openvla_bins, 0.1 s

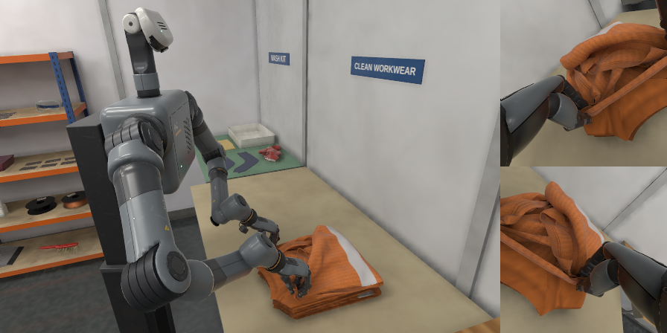R 139 368 930, 12 91 39, 95 -21 21, 2, tips 15 34 125, 24 51 125, 6 54 126, -13 48 121. L 73 298 1122, 10 92 38, -96 19 -21, 1, tips 16 -34 124, 24 -51 125, 6 -52 125, -13 -48 121. Base. Camera 791, -6 -92 -38

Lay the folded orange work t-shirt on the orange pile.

128 128 128 128 128 128 0 128 128 128 128 128 128 128 128 128 128 128 128 127 128 128 129 129 130 0 128 130 129 128 126 130 128 127 129 128 126 128 128 128 128
